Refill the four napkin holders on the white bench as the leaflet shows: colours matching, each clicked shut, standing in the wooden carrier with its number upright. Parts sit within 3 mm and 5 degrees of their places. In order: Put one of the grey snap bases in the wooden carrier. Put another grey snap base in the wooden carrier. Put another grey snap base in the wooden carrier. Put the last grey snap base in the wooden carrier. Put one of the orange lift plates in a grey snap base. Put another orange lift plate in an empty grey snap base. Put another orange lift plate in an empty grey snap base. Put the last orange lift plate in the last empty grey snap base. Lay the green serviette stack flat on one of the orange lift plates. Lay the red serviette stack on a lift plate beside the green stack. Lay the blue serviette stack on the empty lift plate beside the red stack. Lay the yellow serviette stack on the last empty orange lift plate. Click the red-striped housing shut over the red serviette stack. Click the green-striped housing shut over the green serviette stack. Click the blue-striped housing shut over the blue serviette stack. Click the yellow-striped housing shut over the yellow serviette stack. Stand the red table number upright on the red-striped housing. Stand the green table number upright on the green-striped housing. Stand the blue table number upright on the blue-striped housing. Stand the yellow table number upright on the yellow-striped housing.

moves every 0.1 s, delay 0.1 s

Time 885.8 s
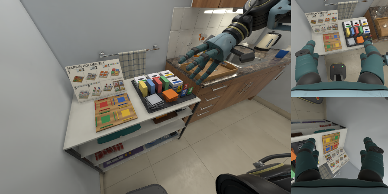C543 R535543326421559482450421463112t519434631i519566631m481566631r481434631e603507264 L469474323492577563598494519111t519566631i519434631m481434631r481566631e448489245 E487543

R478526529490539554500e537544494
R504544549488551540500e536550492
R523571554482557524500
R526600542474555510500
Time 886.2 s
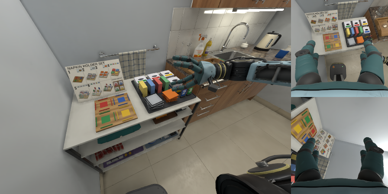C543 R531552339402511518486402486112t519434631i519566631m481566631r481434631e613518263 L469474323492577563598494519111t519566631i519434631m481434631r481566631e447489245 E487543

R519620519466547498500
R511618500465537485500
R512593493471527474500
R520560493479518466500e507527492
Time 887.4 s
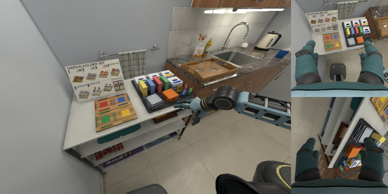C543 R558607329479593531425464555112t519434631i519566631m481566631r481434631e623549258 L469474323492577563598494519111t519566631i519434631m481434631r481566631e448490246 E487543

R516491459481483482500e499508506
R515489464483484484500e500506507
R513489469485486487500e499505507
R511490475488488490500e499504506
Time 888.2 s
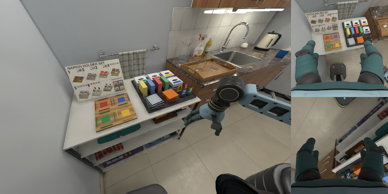C543 R566602311499600500407499536112t519434631i519566631m481566631r481434631e623552260 L469474323492577563598494519111t519566631i519434631m481434631r481566631e448490246 E487543

hold
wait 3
R498499498
hold
hold
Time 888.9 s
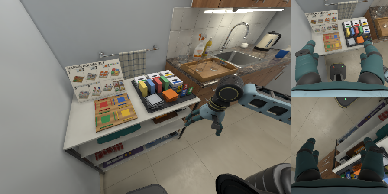C543 R566602311500600500407500536112t519434631i519566631m481566631r481434631e623552260 L469474323492577563598494519111t519566631i519434631m481434631r481566631e448490246 E487543

hold
hold
B502498506
B506495516
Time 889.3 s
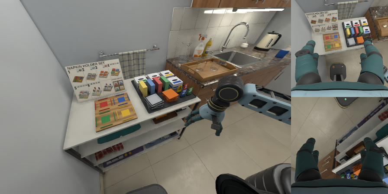C543 R566602311500600500407500536112t519434631i519566631m481566631r481434631e623552261 L469474323492577564598494519111t519566631i519434631m481434631r481566631e448490246 E487543

B510492528
B514489539
B518486550
R499499500 B521483558
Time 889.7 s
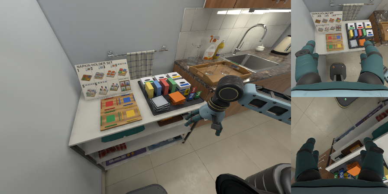C543 R566602311500600500407500536112t519434631i519566631m481566631r481434631e623552261 L469474324492577564598494519111t519566631i519434631m481434631r481566631e448490246 E487543

B524481565
R499499499 B526480571
B528480576
B528479578
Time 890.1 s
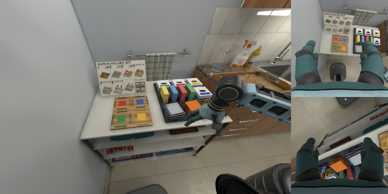C543 R566602311500600500407500536112t519434631i519566631m481566631r481434631e622552261 L469474324492577564598494519111t519566631i519434631m481434631r481566631e447490246 E487543

B528479578
B528479576
B527480573
B525481568
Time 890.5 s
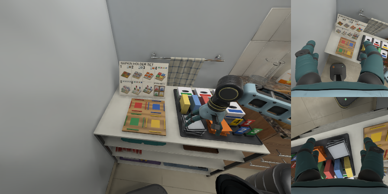C543 R566602311500600500407500536112t519434631i519566631m481566631r481434631e623552255 L469474323492577563598494519111t519566631i519434631m481434631r481566631e447489245 E487543

B522483561
B519485553
B516487544
B512490533
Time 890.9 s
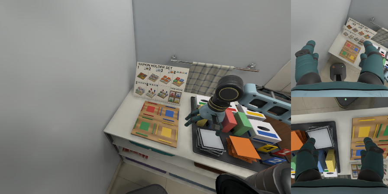C543 R566602310500600500407500536112t519434631i519566631m481566631r481434631e623552260 L469474323492577563598494519111t519566631i519434631m481434631r481566631e447489245 E487543

B507494521
B503497510
hold
hold
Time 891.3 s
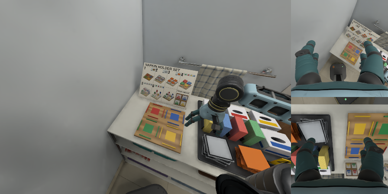C543 R566602310500600500407500536112t519434631i519566631m481566631r481434631e623551260 L469474323492577563598494519111t519566631i519434631m481434631r481566631e447489245 E487543

hold
hold
hold
hold
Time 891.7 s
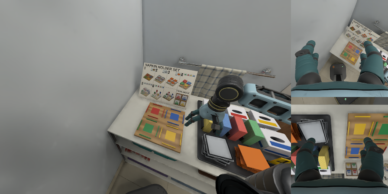C543 R566602311500600500407500536112t519434631i519566631m481566631r481434631e623552260 L469474324492577563598494519111t519566631i519434631m481434631r481566631e448490246 E487543

hold
E499500
L499500498 E485503
E458509
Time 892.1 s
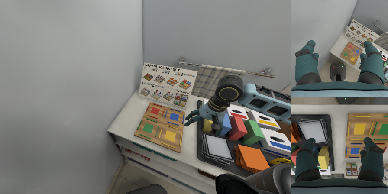C543 R565602312500600500406500535112t519434631i519566631m481566631r481434631e622552262 L468474323491577563598494520111t519566631i519434631m481434631r481566631e447489245 E486543

E427515
E408519
E409519
E432514
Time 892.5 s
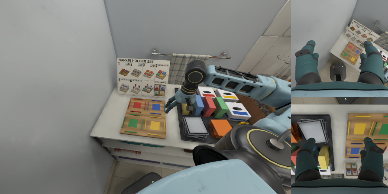C547 R534600330500600500400500501112t519434631i519566631m481566631r481434631e605550302 L439473308471577557585494552111t519566631i519434631m481434631r481566631e445488228 E466547

hold
hold
hold
hold
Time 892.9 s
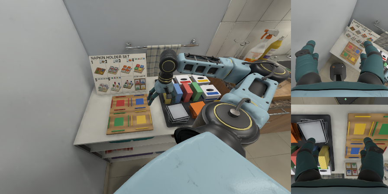C548 R520600334500600500401500488112t519434631i519566631m481566631r481434631e594550316 L429472300463577552578494563111t519566631i519434631m481434631r481566631e446488221 E459549

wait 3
Rt500498499i500502499m500502499r500498499
Rt500490495i500510495m500510495r500490495
Rt500480489i500520489m500520489r500480489
Rt500476484i500525484m500525484r500475484
Rt500481486i500520485m500520485r500480485
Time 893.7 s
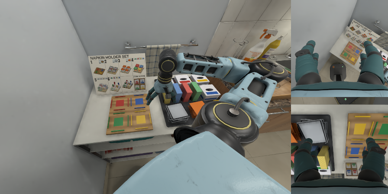C548 R520600334500600500401500488112t519420624i519578625m481578625r481422625e594550316 L429472300463577552578494563111t519566631i519434631m481434631r481566631e446488221 E459549

Ri500512490m500512490r500488490
hold
Rt500499499
hold
